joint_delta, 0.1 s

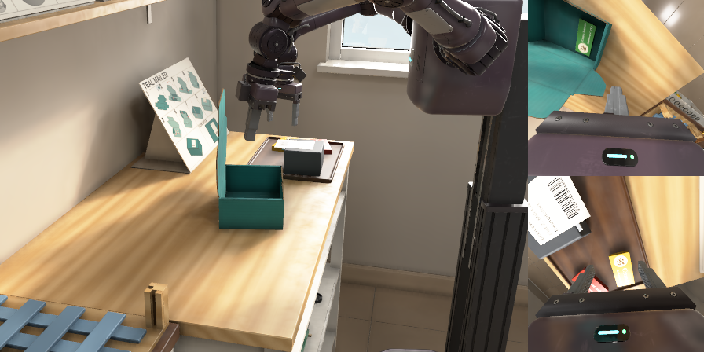R joints 108 73 -127 94 -70 4 49, 442 -445 978, 0 1 -100, 87 -49 0, 80. L joints 127 37 -126 104 -66 16 -7, 524 189 1124, 17 0 -98, -32 94 -6, 0. Torso joints 834. Base. Camera 483 1500 1534, 1 -93 -36, -100 -1 2

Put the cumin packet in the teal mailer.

R513539485450495508352500 L499500499499501499500501 B500500500
